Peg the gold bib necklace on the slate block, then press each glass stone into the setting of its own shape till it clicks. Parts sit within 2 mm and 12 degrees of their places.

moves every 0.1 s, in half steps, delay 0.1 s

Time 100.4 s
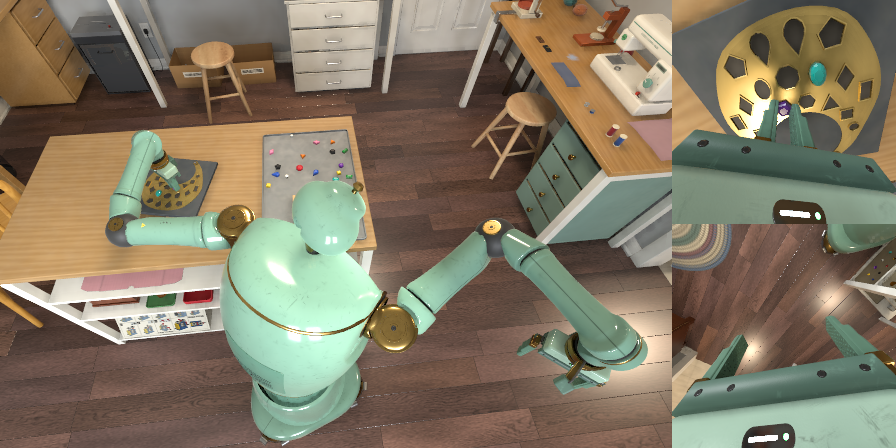C557 R613703286500600499418501557110e588669352 L351743448501600500420501560017e351700376

hold
hold
L500500500500500500515
L500500500500500500505
hold
hold
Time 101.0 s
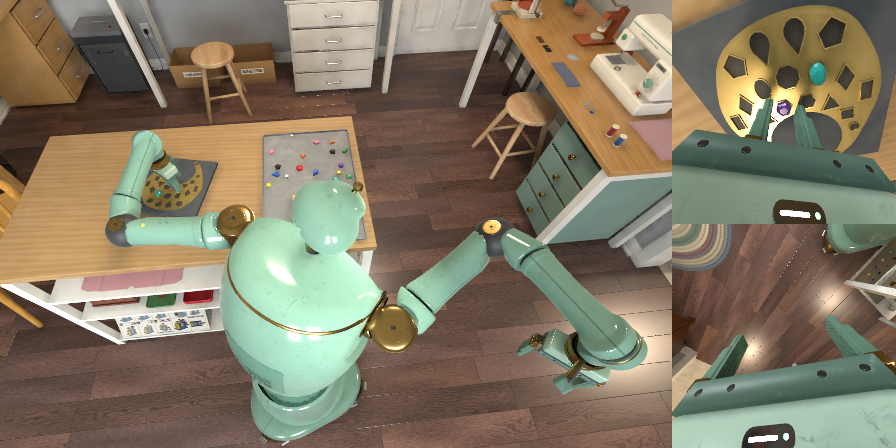C557 R613703286500600499418501557110e588669352 L351743448501600500420501561022e352700376

L498496500
L500490498
L500484498498500500500
L500480498
L506478503500500500507
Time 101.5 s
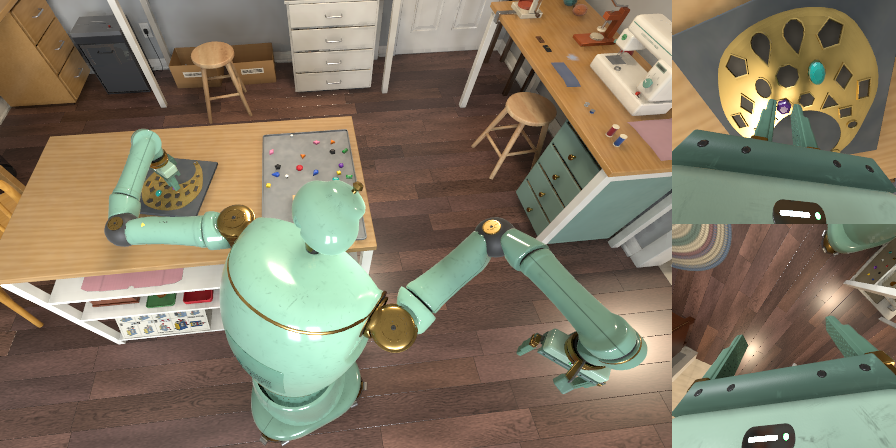C557 R613703286500600499418501557110e588669352 L351741448500600500420501560022e351698376

L523482507500498500500
L545486516
L566492523e502490530
L583496529500498500500e503490540
L596498536e505490552
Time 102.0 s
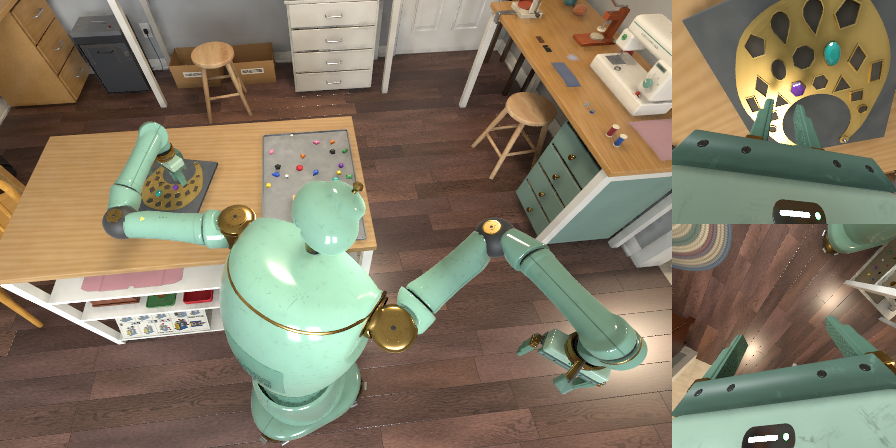C557 R613703286500600499418501557110e588669352 L362737452500600499420500560029e352694382

L604498536e509488563
L608498538500498498500e514490573
L606500538e519494578
L606500540e523498582
L606498540502498500500e530504585
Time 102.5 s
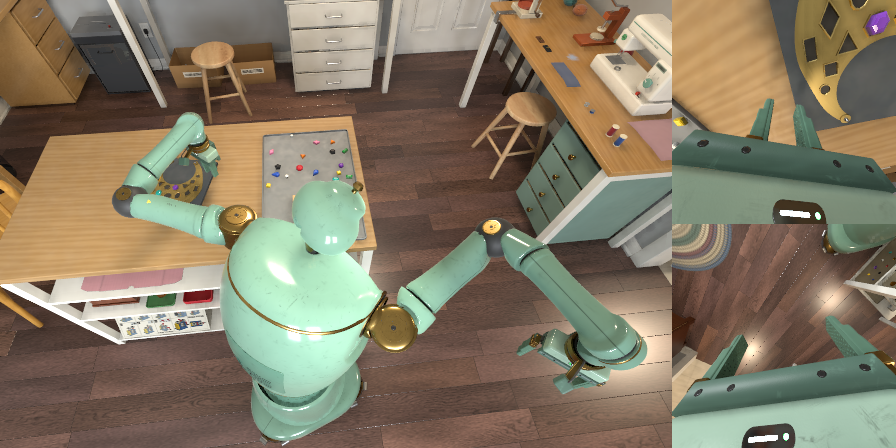C557 R613703286500600499418501557110e588669352 L386737461500600499419501558029e354691397

L608498538
L608498538500498498500
L606498538500498498500
L606498540
L606498540
